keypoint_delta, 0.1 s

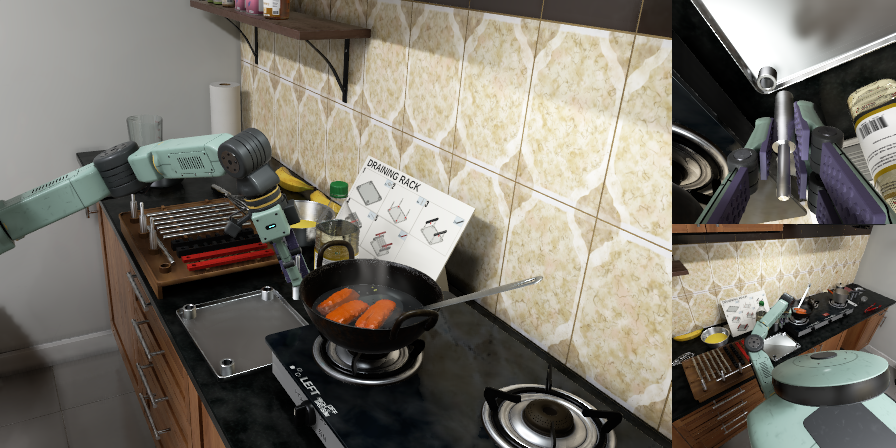R -54 550 1050, 36 93 1, -5 0 100, 15. Base. Camera 699, 1 39 92, 100 -4 0

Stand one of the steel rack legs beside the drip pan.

R529537482501500504504500491 B500500500
